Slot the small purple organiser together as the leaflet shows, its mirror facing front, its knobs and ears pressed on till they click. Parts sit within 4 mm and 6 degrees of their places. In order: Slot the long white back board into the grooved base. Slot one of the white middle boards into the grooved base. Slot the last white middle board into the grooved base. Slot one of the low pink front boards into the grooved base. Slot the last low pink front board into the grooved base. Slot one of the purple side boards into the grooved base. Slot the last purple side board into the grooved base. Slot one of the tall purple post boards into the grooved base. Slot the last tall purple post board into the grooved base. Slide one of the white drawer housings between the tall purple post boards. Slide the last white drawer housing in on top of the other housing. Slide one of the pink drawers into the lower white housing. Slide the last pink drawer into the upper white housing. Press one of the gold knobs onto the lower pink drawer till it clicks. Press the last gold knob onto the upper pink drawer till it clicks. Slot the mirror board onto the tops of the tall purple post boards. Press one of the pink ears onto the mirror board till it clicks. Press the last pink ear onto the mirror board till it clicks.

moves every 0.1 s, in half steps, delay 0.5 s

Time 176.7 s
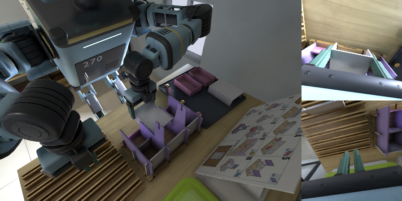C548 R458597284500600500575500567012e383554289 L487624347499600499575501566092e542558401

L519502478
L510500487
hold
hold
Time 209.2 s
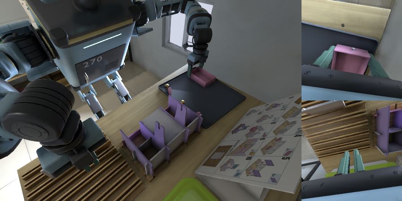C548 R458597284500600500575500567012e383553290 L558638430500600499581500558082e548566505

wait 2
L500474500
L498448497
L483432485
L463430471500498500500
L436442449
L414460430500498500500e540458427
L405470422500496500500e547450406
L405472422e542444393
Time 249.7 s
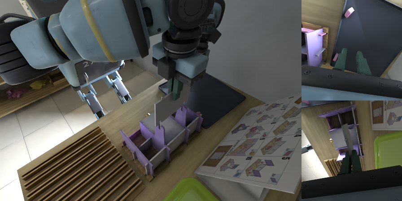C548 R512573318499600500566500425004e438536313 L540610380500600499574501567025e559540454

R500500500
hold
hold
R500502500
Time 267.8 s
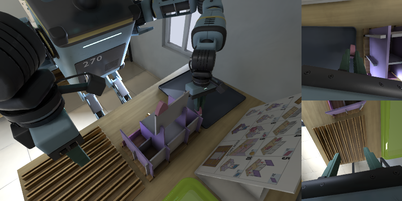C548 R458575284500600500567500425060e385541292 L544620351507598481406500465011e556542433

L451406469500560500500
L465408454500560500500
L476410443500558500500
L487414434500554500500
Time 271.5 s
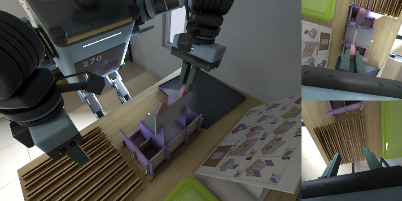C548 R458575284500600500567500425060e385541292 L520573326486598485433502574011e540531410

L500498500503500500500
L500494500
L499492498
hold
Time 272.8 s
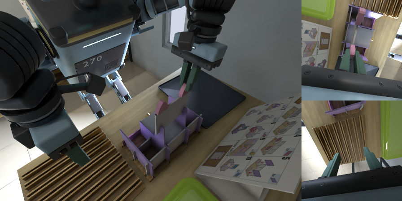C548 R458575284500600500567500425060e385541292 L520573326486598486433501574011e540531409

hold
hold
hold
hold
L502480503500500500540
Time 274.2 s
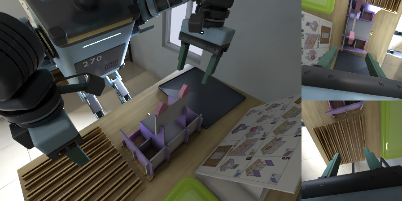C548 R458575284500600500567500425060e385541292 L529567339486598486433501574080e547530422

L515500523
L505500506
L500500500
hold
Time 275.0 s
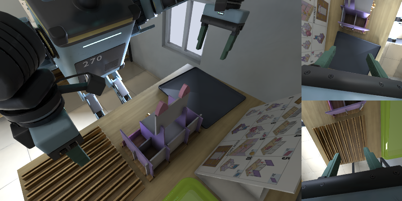C548 R458575284500600500567500425060e385541292 L546567362486598486433501574080e556532445

hold
hold
hold
hold
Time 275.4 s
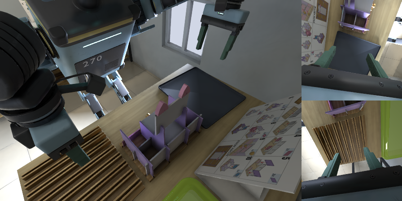C548 R458575284500600500567500425060e385541292 L545568362486598486433501574080e556532444

hold
hold
hold
hold
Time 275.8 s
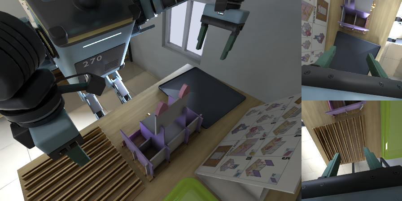C548 R458575284500600500567500425060e385541292 L545568362486598486433501574080e556532444

done
